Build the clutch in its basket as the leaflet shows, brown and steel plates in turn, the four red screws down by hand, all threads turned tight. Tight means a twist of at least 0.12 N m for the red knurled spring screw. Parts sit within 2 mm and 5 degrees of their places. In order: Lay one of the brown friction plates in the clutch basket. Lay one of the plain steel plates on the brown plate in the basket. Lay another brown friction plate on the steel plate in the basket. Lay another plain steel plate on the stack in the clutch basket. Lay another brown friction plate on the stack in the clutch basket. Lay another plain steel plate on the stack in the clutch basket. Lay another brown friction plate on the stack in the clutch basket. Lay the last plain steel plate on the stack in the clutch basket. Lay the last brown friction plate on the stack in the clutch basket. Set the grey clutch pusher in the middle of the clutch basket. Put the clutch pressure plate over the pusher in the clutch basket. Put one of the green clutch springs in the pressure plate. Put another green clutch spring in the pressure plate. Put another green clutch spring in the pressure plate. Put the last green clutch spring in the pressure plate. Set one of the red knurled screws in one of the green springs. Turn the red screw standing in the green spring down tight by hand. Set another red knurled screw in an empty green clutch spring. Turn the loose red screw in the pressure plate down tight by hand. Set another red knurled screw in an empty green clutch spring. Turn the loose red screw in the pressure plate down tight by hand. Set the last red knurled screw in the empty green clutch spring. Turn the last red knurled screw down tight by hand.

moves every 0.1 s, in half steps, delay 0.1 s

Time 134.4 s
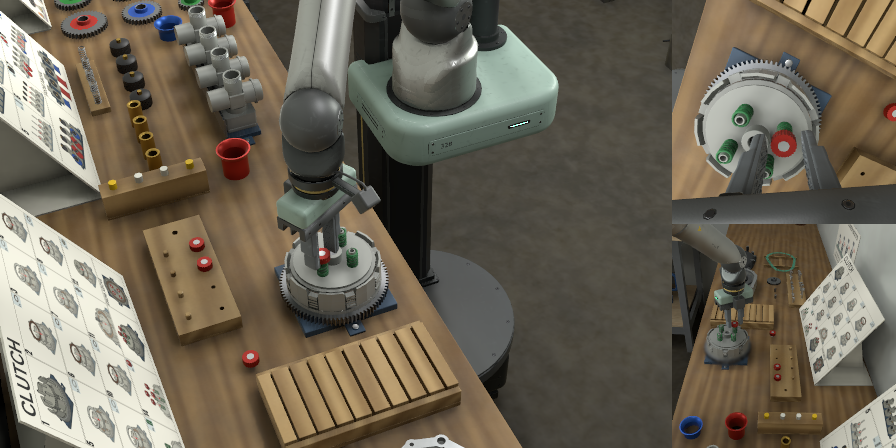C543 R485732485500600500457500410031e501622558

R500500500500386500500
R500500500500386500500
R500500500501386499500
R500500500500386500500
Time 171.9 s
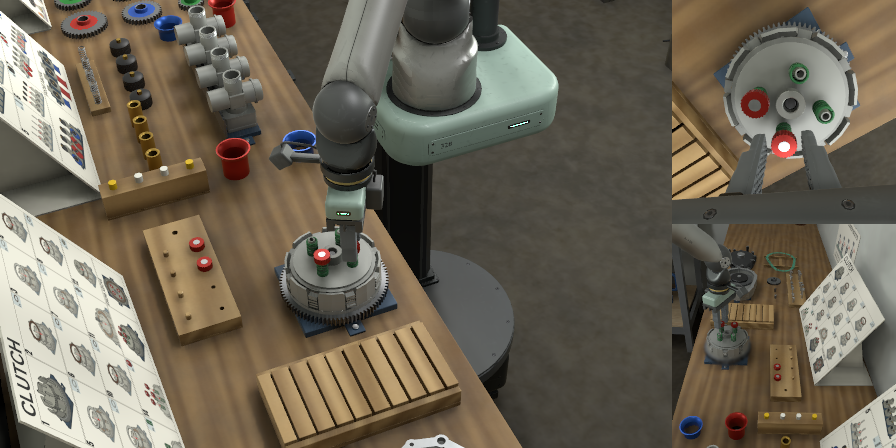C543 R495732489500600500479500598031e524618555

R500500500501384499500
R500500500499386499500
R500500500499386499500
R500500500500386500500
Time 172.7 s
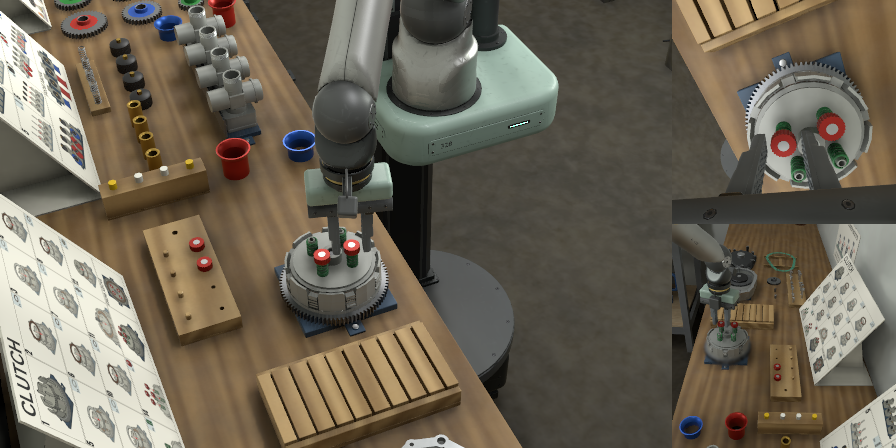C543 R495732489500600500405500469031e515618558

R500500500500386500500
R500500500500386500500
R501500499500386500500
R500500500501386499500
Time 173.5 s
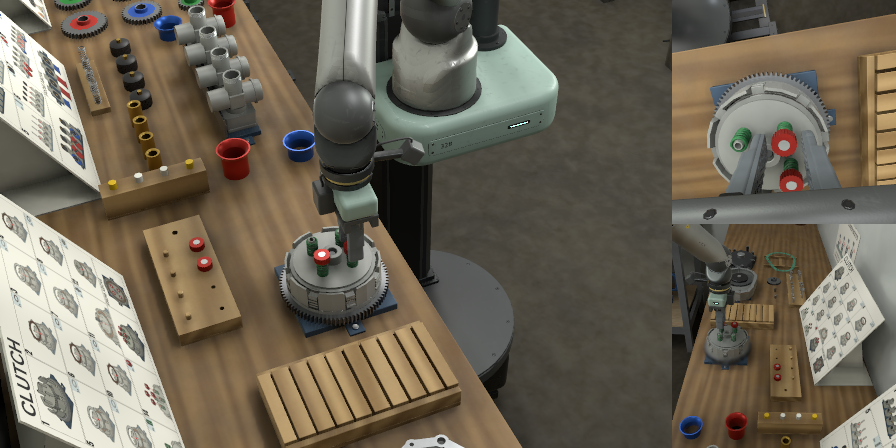C543 R495732489500600500549500413031e503619561

R500500500500386500500
R500502500499386499500e455512510
R500500500499416499500e452514513
R500500500500464500469
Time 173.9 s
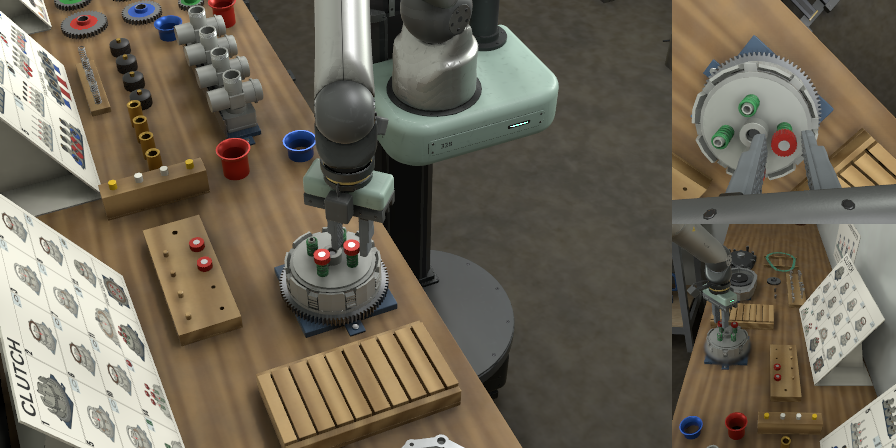C543 R495732489500600500599500485031e495622564

hold
R500500500
hold
hold
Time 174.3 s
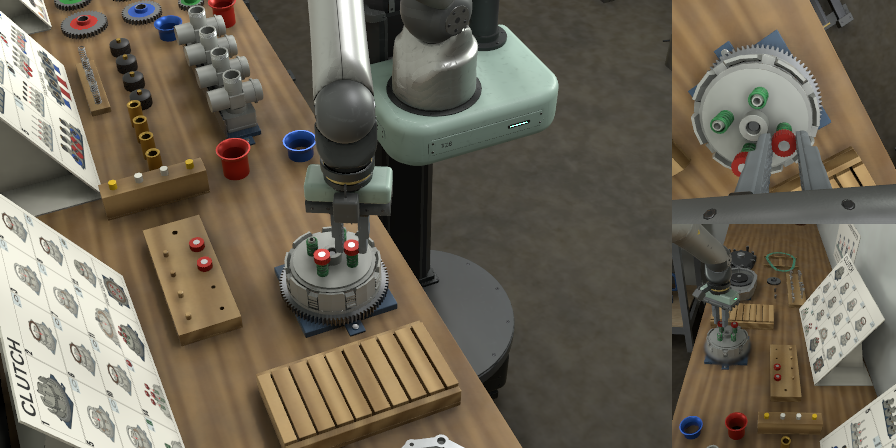C543 R495732489500600500599500489021e494622564

R500500500500532500500
R500502500500580500500
R500502500500606500500
R500502500500614500500
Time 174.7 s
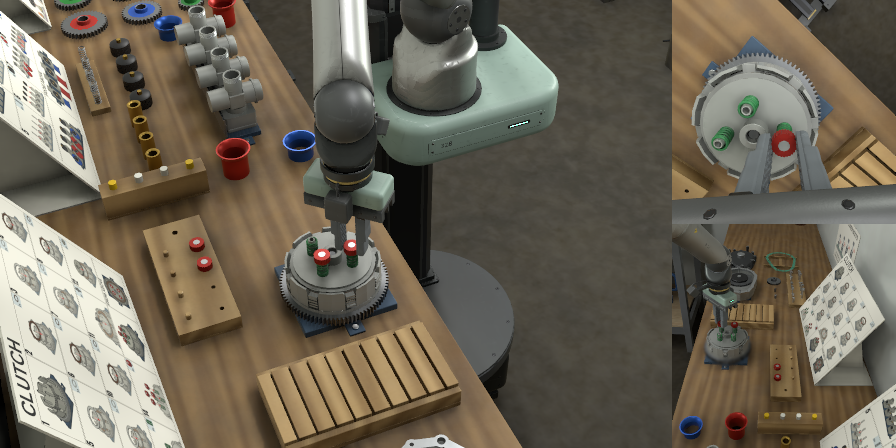C543 R495732489500600500581500442021e499620563

R500502500500614500500
R499502499500614500500
R499502499500616500500
R500502500501616501500
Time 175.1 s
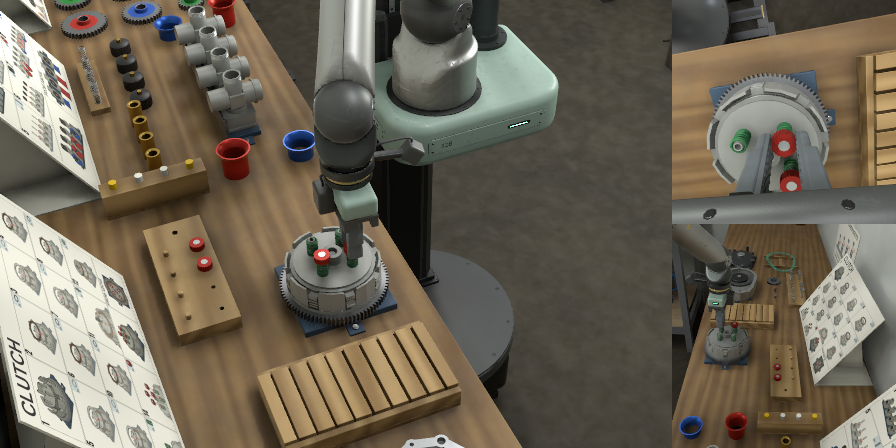C543 R495732489500600500494500400021e506619561

R500502500501614501500
R499502501500614500500
R499502501500614500500
R499502501501614501500
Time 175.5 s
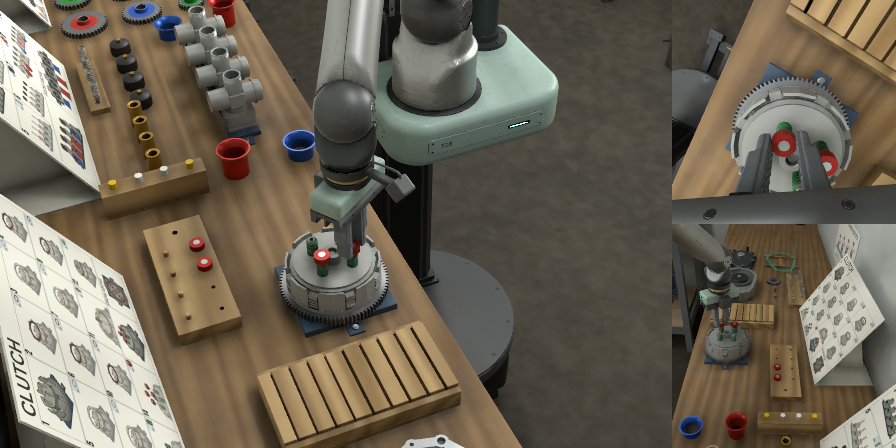C543 R495732489500600500419500441021e511618559

R500502500501616501500
R500502500500616500500e515500492
R500502500500614500500
R499502501500614500500
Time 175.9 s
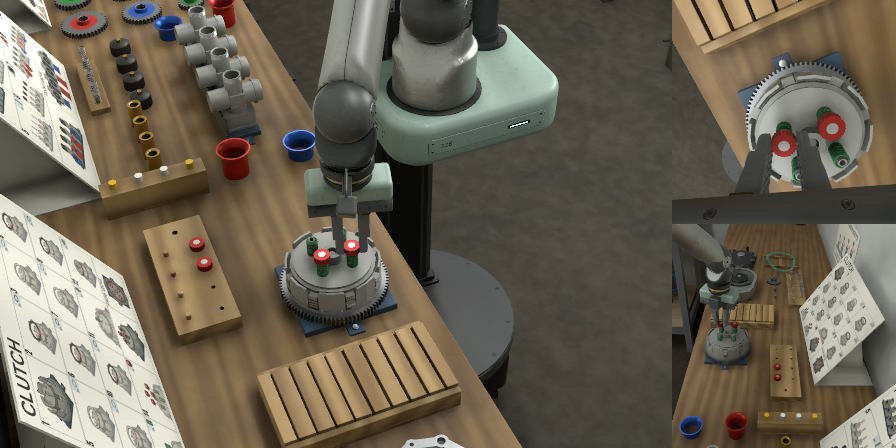C543 R495732489500600500401500515021e516618558

R500502500501614501500
R500502500503616500500
R500502500500616500500
R500502500500614500500
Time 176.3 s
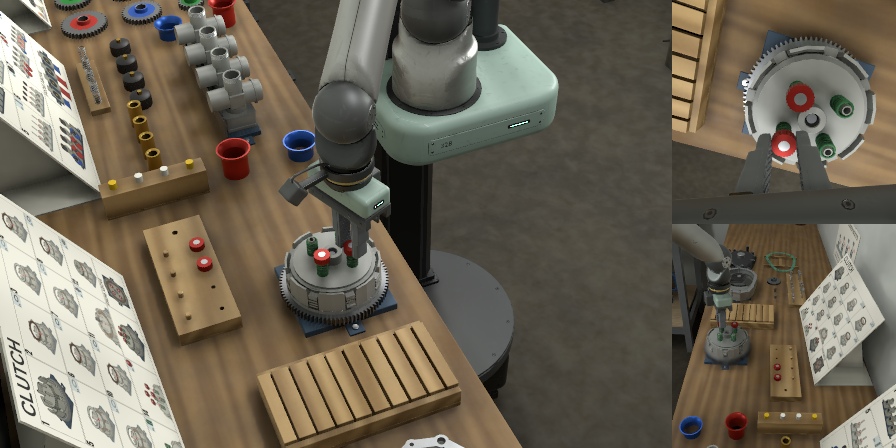C543 R495732489500600500450500586021e521618556

R500502500500614500500
R500502500501614501500
R500502500501614501500
R500502500500616500500e516502494
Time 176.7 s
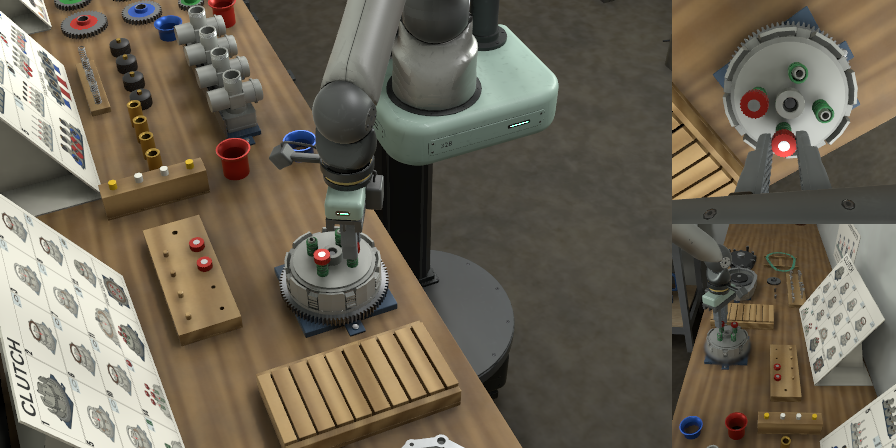C543 R495732489500600500535500594021e526618554

R500502500500616500500
R500502500500614500500
R500502500500616500500
R500500500500616500500
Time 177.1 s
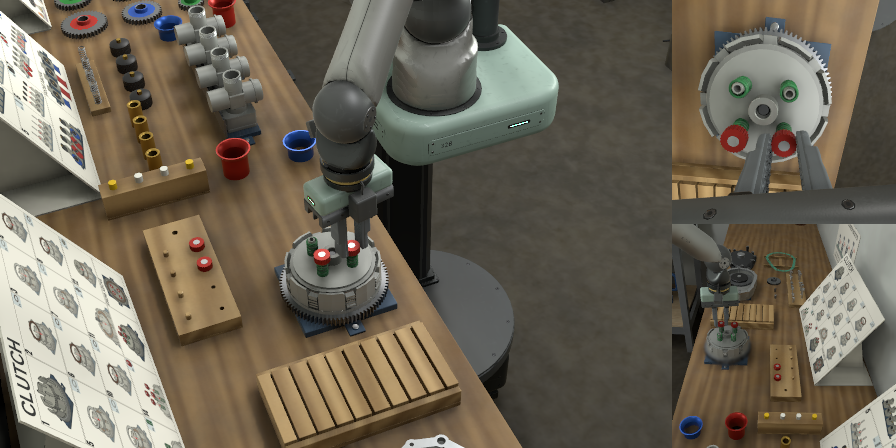C543 R495732489500600500595500532021e531619552

R499500499501616501500
R500502500501616501500
R499500499500586500500e535512485
R500500500500540500500
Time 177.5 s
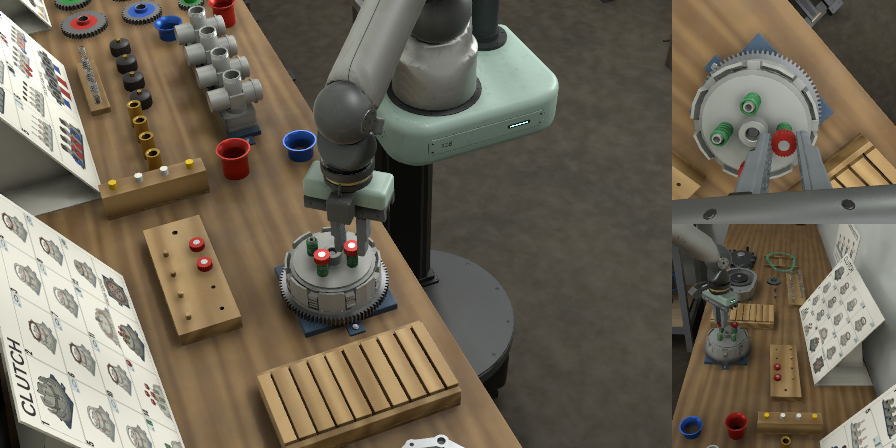C543 R495732489501600500590500456022e538621549

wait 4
R499500501
hold
hold
R499502501500500500510
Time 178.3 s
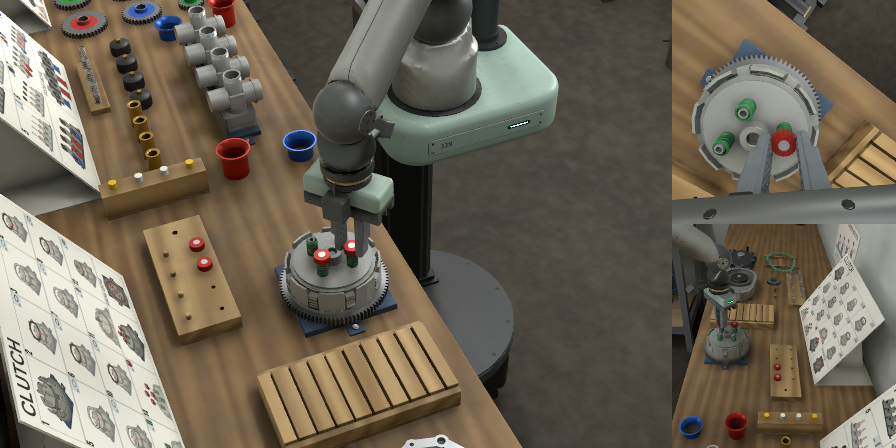C543 R495732489500600500588500452022e538621549

hold
hold
hold
R500494500500490500500
R499476501500448500500
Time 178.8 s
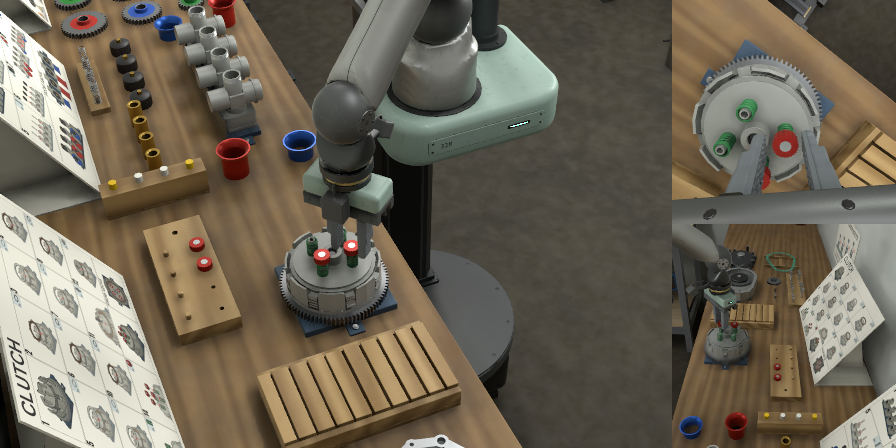C543 R495732489500600500588500453031e538621549

R486464505500408500504
R447472512500394500500
R407486519500392500500
R384496523500390500500
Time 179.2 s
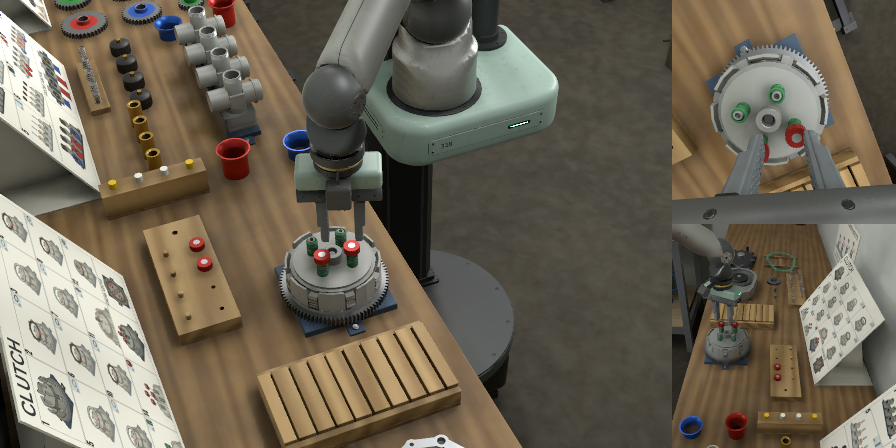C543 R486726491500600500598500519035e529619553

R379500527500390500500
R378500528500390500500
R379504527500390500500
R388520524500390500500
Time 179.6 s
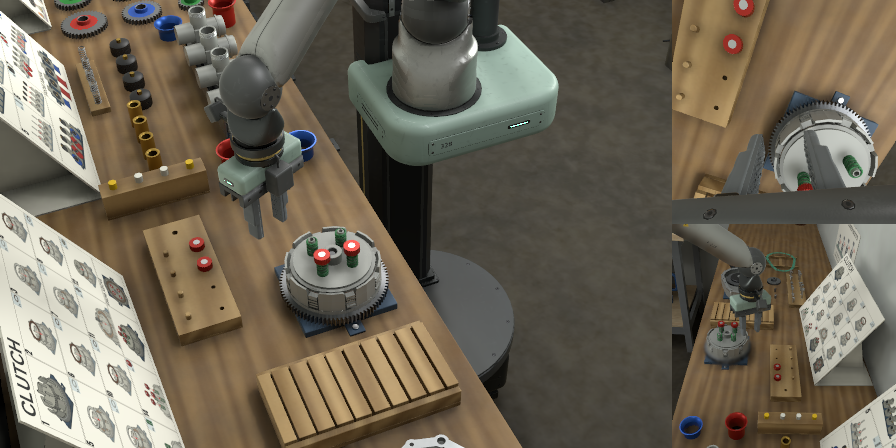C543 R459726497500600500551500586035e513621552

R407538521500390500500
R435556515500390500500
R463566506500390500500
R483558502500390500500
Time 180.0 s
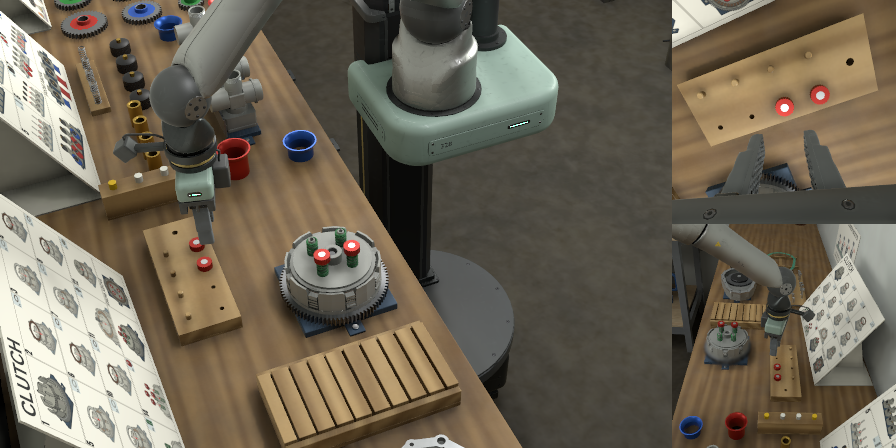C543 R441736501500600500469500595035e497628550

R496540501500402500500
R501520501499442501500
hold
R500498500500498500500
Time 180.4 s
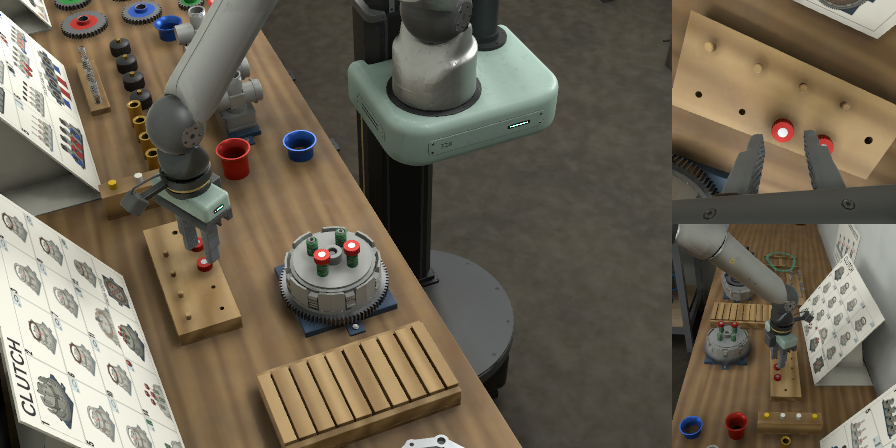C543 R440743502500600500422500563035e493630551

hold
hold
R501512499
R500526497
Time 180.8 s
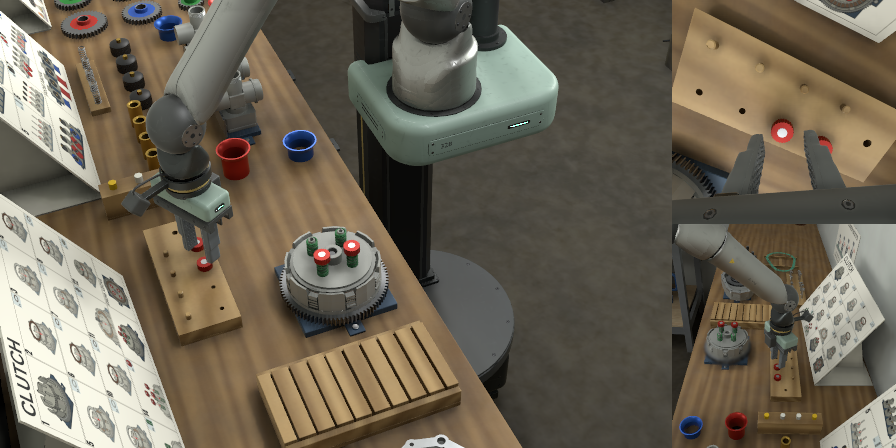C543 R440743502500600500422500562035e492630550

R500530497e486512494
R500524500
R501514501
R500504500500500500465
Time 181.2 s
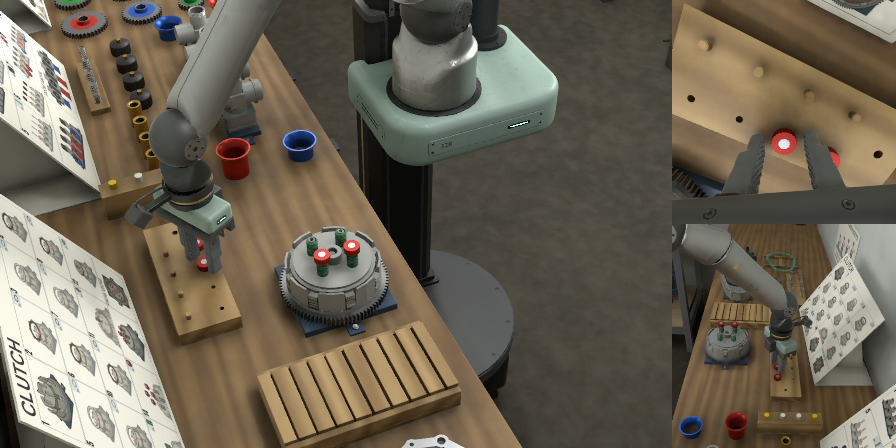C543 R440749501500600500422500563035e490632549

R500500500
hold
hold
R500498500500492500500
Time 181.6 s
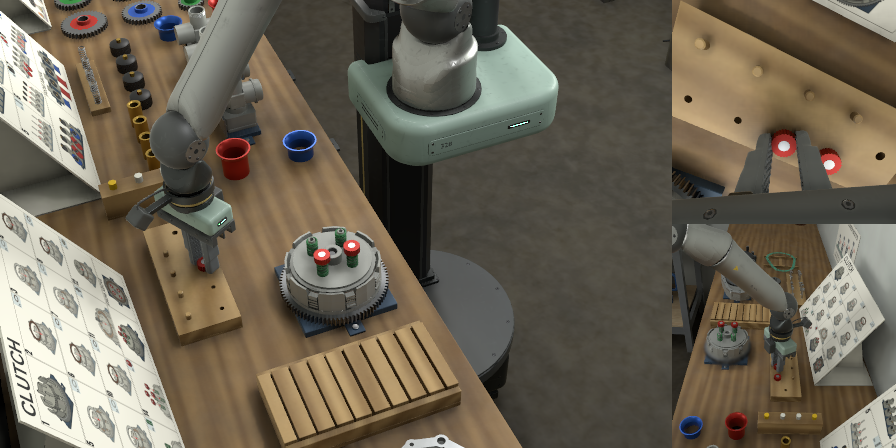C543 R440749501500600500422500563021e490632549

R500480500500454500500
R500460500500412500500
R504440499500394500500
R511428498500390500500
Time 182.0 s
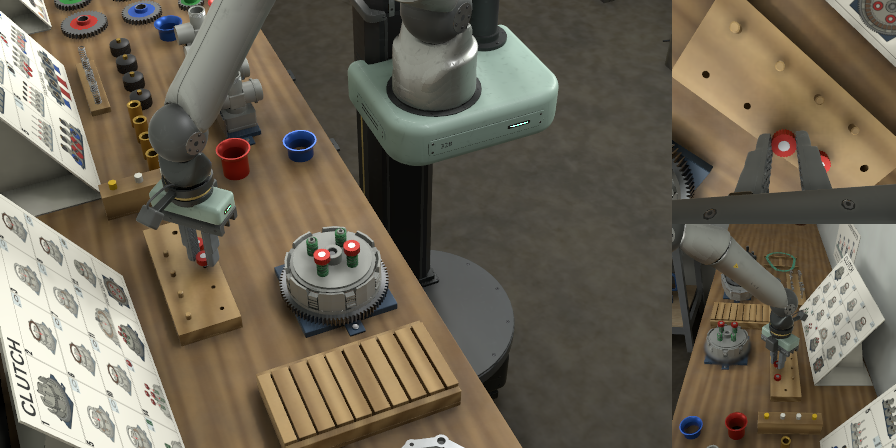C543 R440743501500600500402500521021e489629555

R526428496500390500500
R539434495500392500500
R554448492500392500500
R564462491501390499500
